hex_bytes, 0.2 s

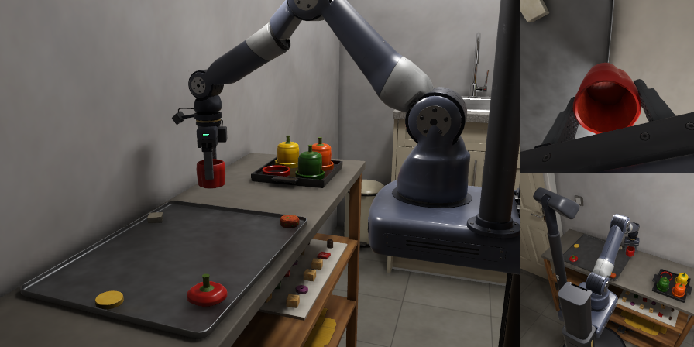R -138 351 1243, 0 100 -1, 3 1 100, 69. Base. Camera 461, -1 28 96, 100 3 0

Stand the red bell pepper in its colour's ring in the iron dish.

6D0A027EA80A80474064D800800800
